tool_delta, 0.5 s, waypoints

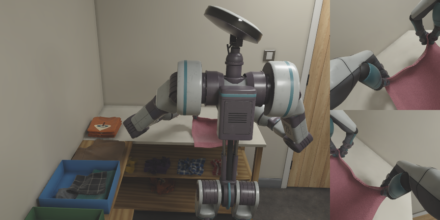R 431 900 1940, -2 99 16, -16 -16 97, 0, tips 21 46 154, 30 64 155, 5 59 153. L 213 906 1946, 4 99 14, -25 14 -96, 0, tips 23 -46 154, 30 -62 155, 7 -63 155. Base. Camera 1815, 0 41 91, 100 0 0

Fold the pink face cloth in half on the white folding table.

R495520506497500500500t505538483i497474488m502492495 L497480504503500500500t503465485i498523489m499512493 B500500500
